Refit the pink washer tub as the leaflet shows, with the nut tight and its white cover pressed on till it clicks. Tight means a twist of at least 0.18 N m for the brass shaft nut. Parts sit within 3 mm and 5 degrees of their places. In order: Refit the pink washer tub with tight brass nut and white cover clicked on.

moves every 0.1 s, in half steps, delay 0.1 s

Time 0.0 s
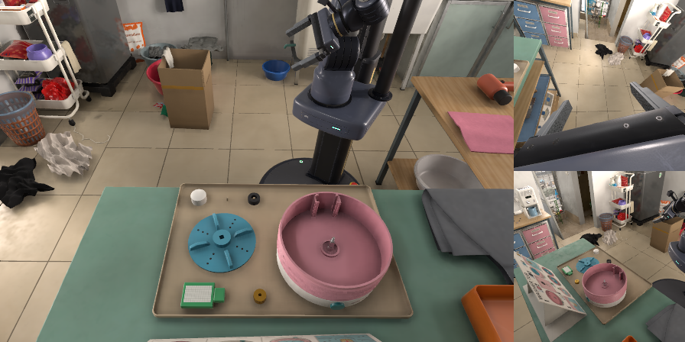C546 R523601468421559518489458590110e569531533

hold
B503498500
B512494500
B523488500
B534483500
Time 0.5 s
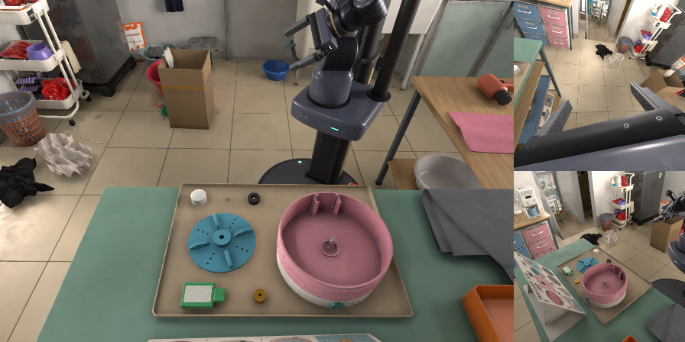C546 R520601466421558518489458590110e567531532

B543478500
B550474500
B555471500
B557471500
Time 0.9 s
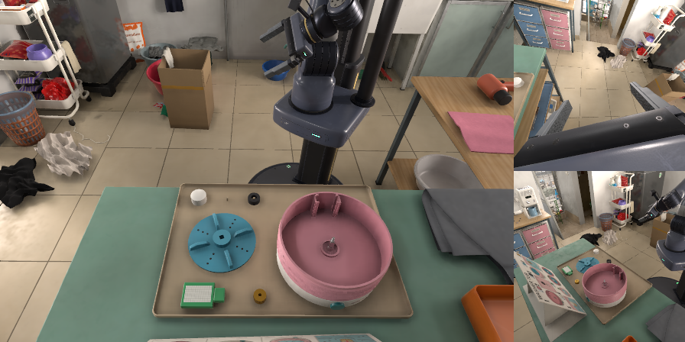C546 R501601456421558518489458590110e549531523

B556472500
B552473500
B546476500
B540480500
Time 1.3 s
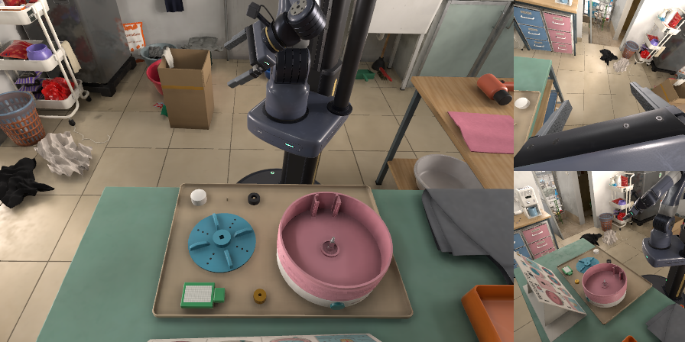C546 R478601443421559518489458590110e526531510

B530485499
B518491499
hold
R505498503
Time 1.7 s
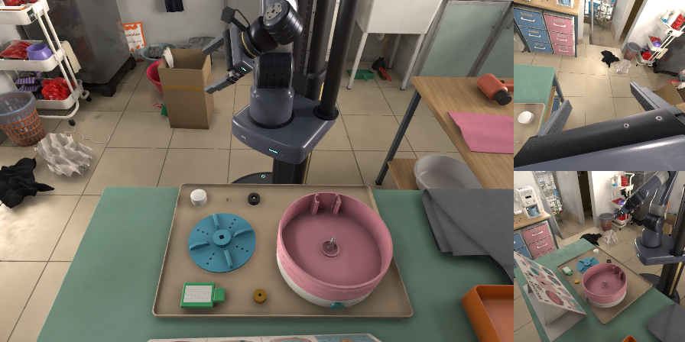C546 R466601437421559519490458590110e513531502

hold
hold
hold
R498506500e500506500
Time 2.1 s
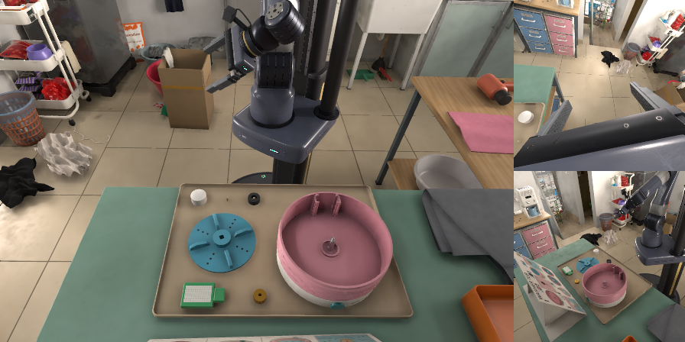C546 R467601437421558518490458590110e513531502

R500520500e500520500
R500536500e500534500
R498548500e499540496
R498550500e501540496
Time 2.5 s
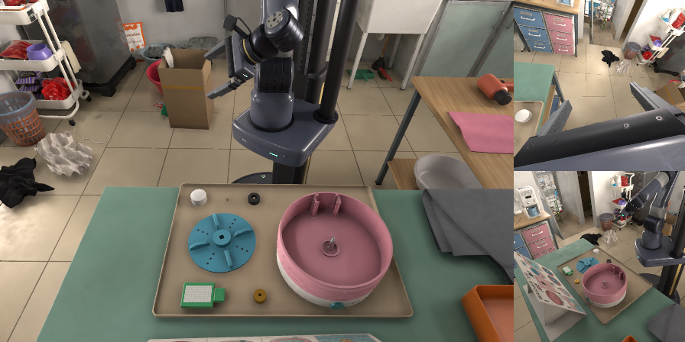C546 R467607437421559518490458590110e513535502

R500546500e499540496
R500542500e500542500
R498540500e500544502
R498530500e501546508
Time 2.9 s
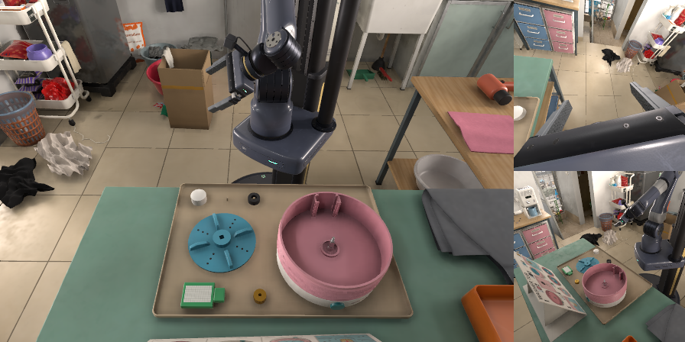C546 R467617437421558518490458590110e513543501

R500514500e499530508
hold
hold
hold
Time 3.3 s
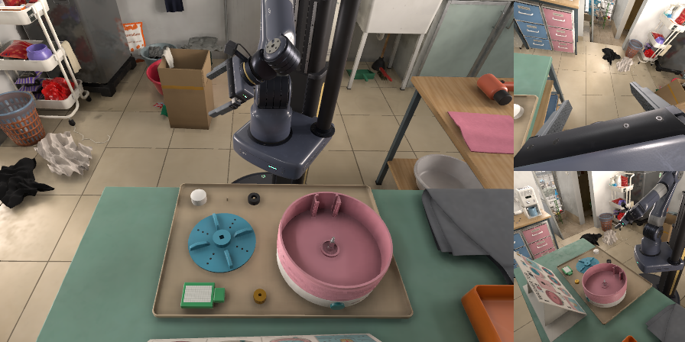C546 R467619437421558518490458590110e513550503

hold
R507514481501490490500
R520530457503480479460
R535542431504468469460
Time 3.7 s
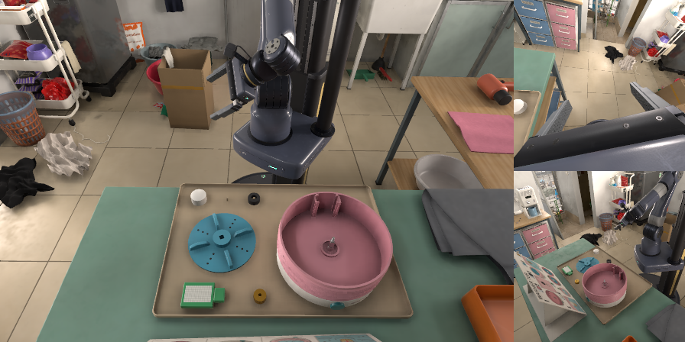C546 R469622434423562515483458589110e513549502

R546548413501458462460
R555546401496452460500
R562540396493450463500
R566534392487450465460
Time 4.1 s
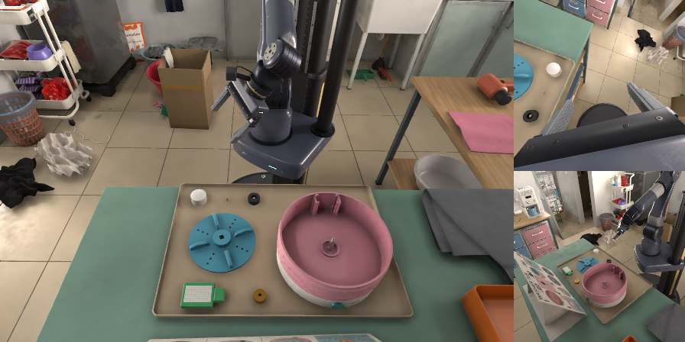C546 R479631415441580493447467578096e513547495

R566530394484454470460
R562526396480456474468
R557526403477460479500
R546532423479468483500
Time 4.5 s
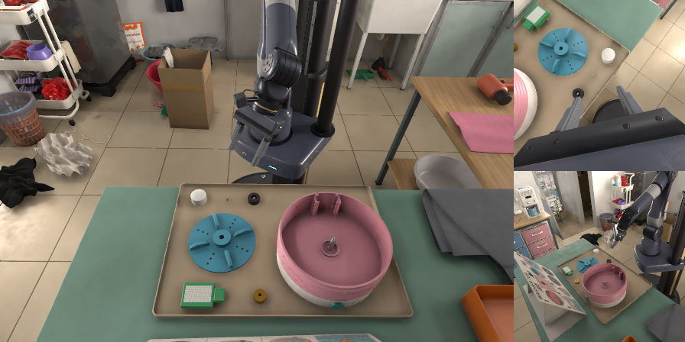C546 R492638392464588467419489558060e514546486

R531538447484478488500
R516534473489488493500
R507526491
R502514500
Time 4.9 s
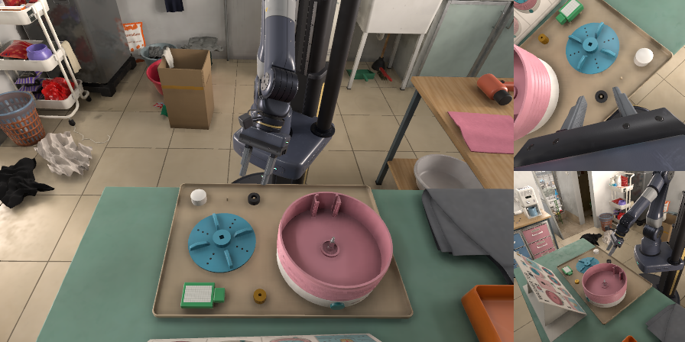C546 R497645382476586455412499547050e514545477

hold
hold
hold
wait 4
R497522494
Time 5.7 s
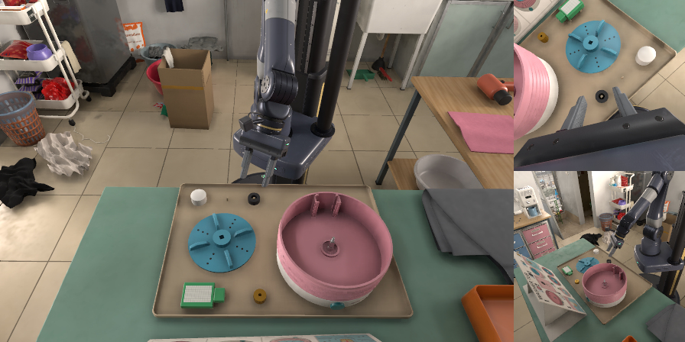C546 R498646382476586454411500546050e514545476

R496546488
R497554490
R497546496
R498538500498498500500
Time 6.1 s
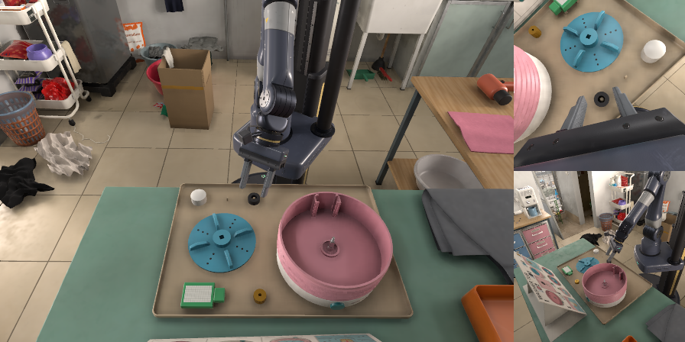C546 R497655380476586455411500546050e513545467

R500534502
R500520502
hold
hold
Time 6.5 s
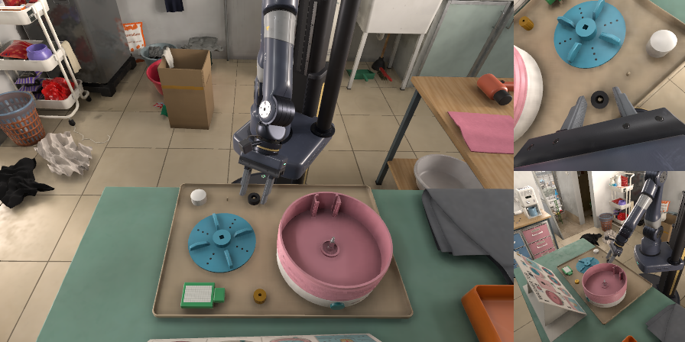C546 R497661380476585454411500546050e513546461

R498498502500500500460
R498500500500500500460
R500500500500500500460
R500500500500500500463
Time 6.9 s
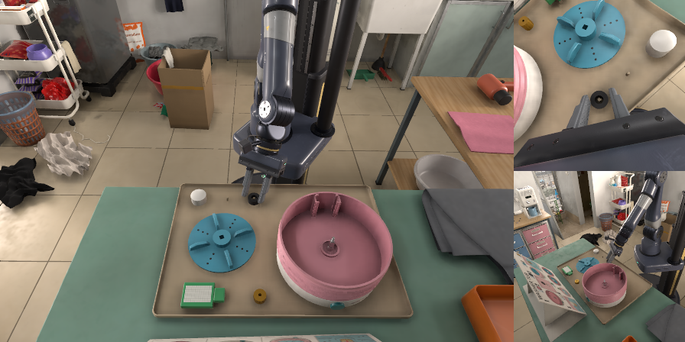C546 R497661380476585454411500546033e513546461

hold
hold
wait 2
R498470500
R500438500500498500500
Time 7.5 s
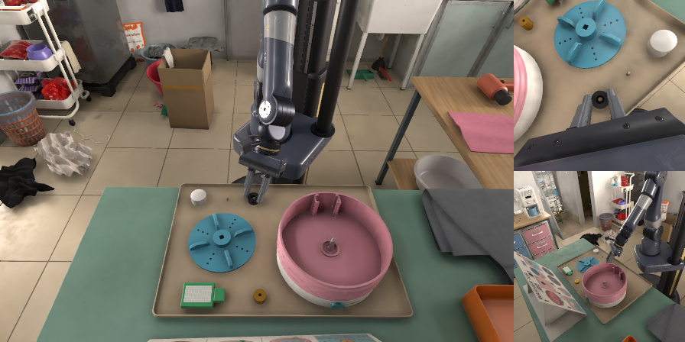C546 R497661380476586454411500546029e513546461

R509412495500492500500
R520400483500486500500
R539400462500482500500
R557420446502480500500
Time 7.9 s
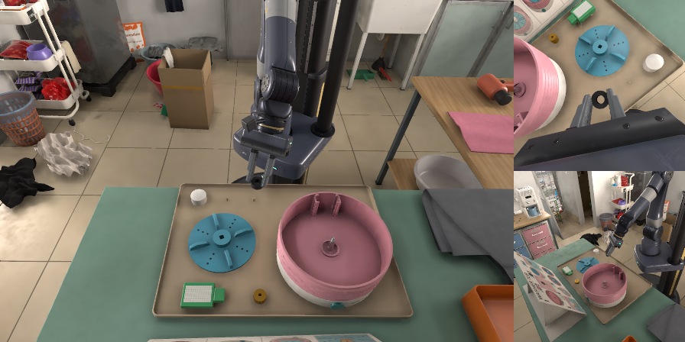C546 R500641377479585452408500539029e514545475

R575446429500478500500
R582472422500476500500
R586490419500476500500
R587498417500478498500
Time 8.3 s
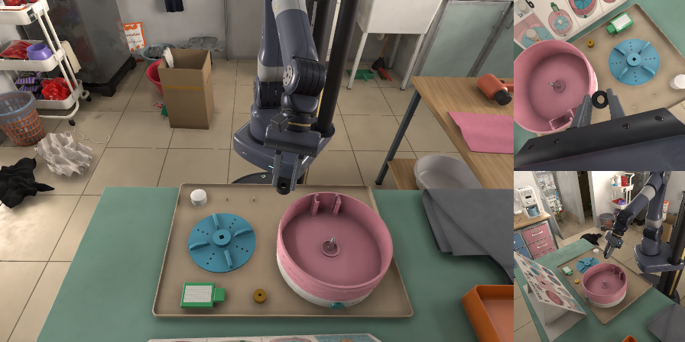C546 R516631361486586450403498524029e514545469

R587504417498478498500
R582508422498480498500
R570518434498484498500
R552524452500488500500
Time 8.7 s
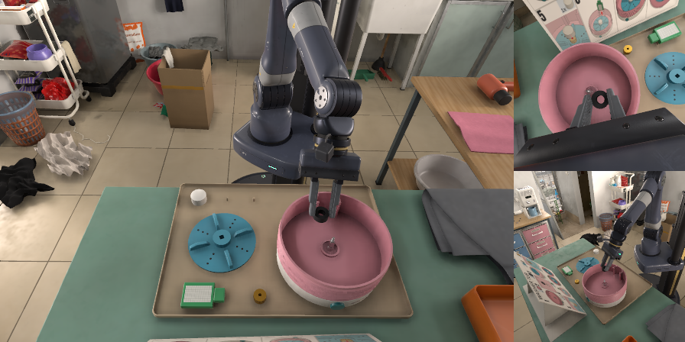C546 R534632344494586449400499509029e519548451

R530526472
R512524488498498498500
R502514498498498498500
hold
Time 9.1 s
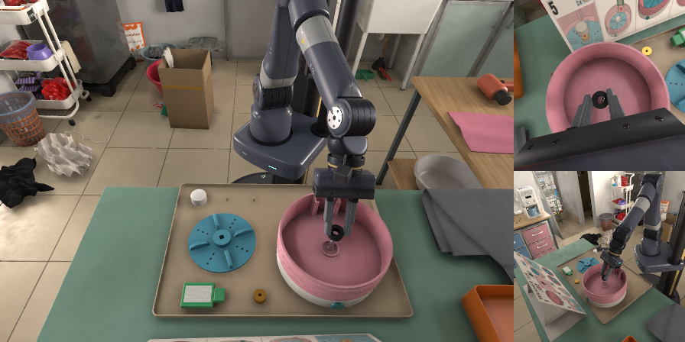C546 R540638338497585448400499504028e522551442

hold
hold
R496510501
R494522499498500500500
R496532499
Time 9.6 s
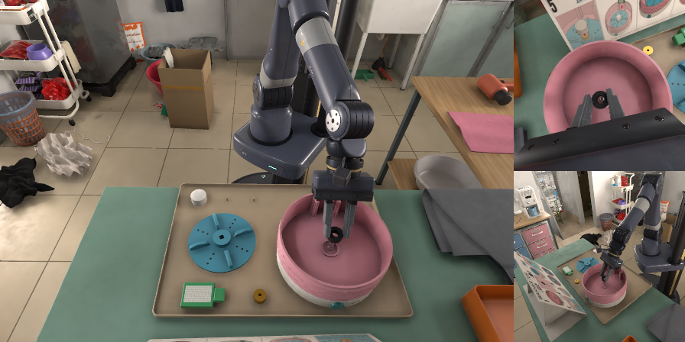C546 R540639338497585448400499504028e522551441

R498534502
R498534502
R498532502
R498528502
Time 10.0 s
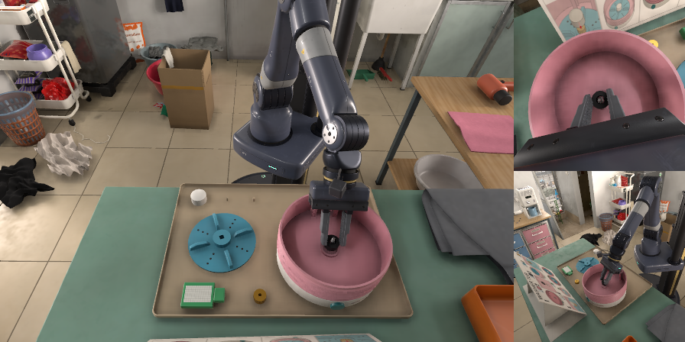C546 R539647337497585448400499504028e523552438

R498522502
R498512502
hold
hold
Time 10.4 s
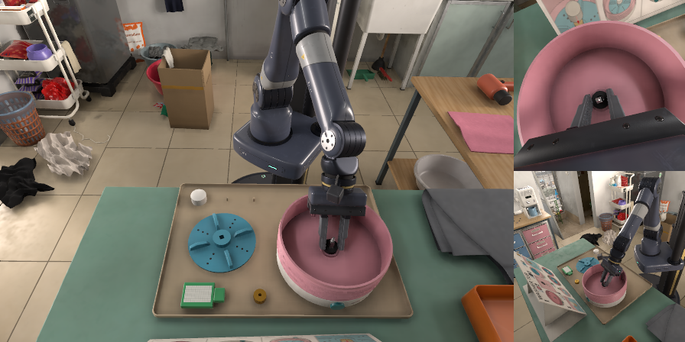C546 R539650337497585447400499504028e524553436

R498498500500500500500
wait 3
R498500502500500500515
hold
hold
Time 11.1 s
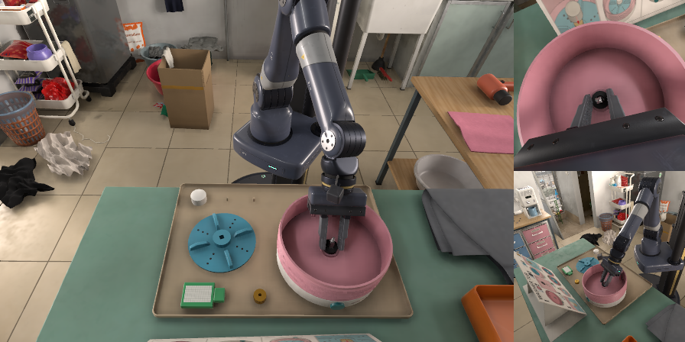C546 R539650337497585447400499504033e524553436

hold
hold
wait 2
R496466503502502500500
R488434504502506500500
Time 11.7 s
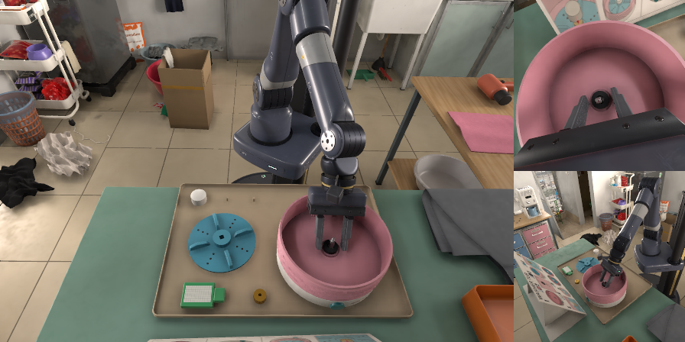C546 R539650337497585447400499504043e524553436

R457416508498512500500
R423422513498516500513
R392446519498518498500
R374478522498520498500
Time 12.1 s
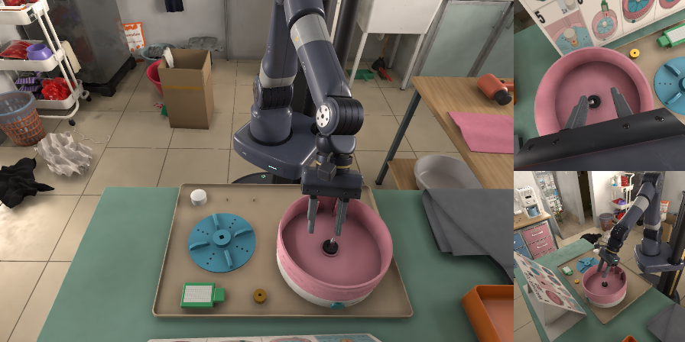C546 R530635339493585447401499512045e520550445

R368496522498522500500
R366500523498522502500
R366510523498522502500
R374524522498520500500
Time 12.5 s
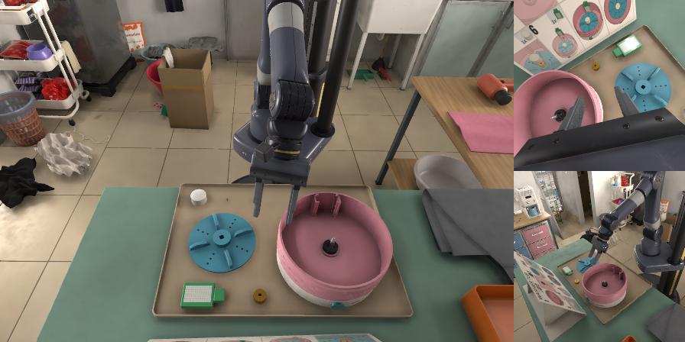C546 R503632344485584447404500527056e513548452

R398550518498518500500
R425570514498516502500
R457572510498512502500
R482556504498508502500
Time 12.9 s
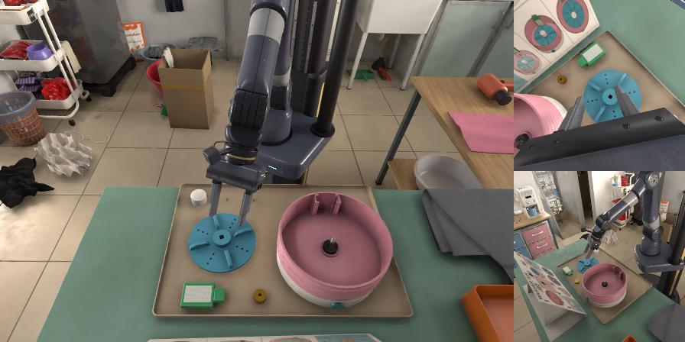C546 R481642349478583449408500539056e509548449

R494536503
R498524502
hold
R498502502
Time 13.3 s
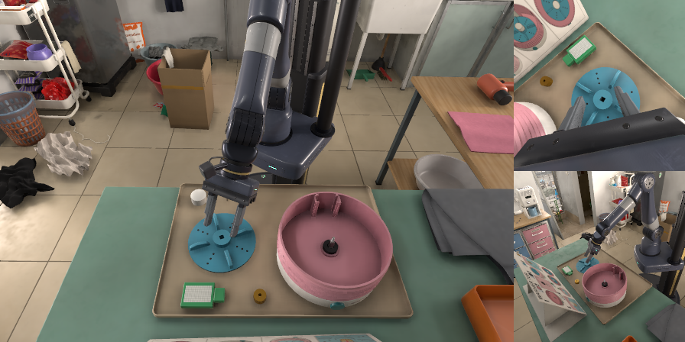C546 R479651349476583449409500542056e507550444

hold
hold
R500520502
R500540502
R500544502
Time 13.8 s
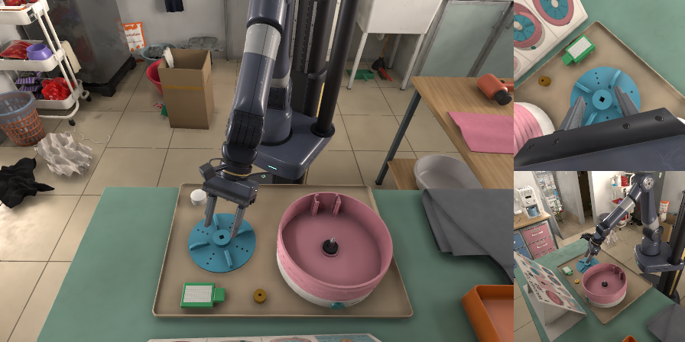C546 R478653349476583449409500542056e507551442

R498534502
R498520502
hold
hold
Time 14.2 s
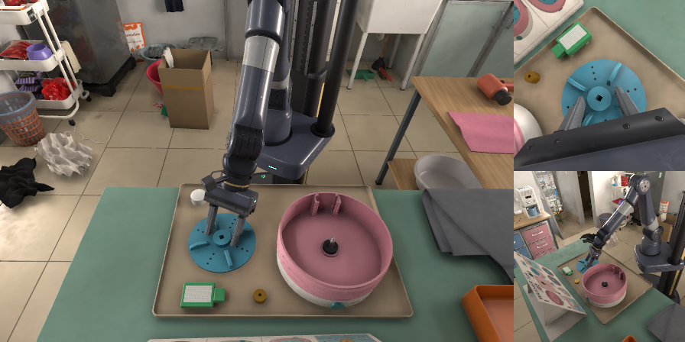C546 R478661349476583449409500542056e506553437

R500498502500502500460
R500498502500502500460
R500498500500500500460
R500498500500498500460
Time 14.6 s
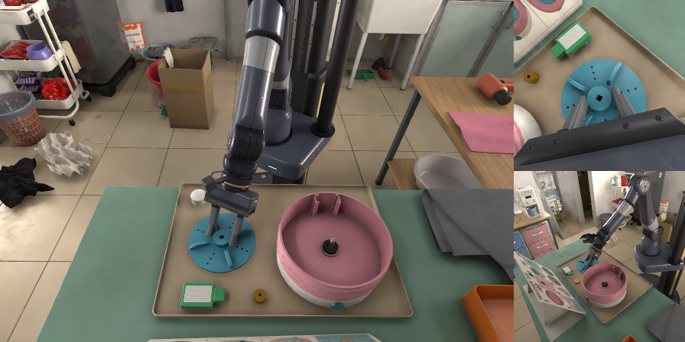C546 R479661349476583449410500543043e506553437

R498500502500500500490
R498500502500500500490
R500498502500500500490
hold
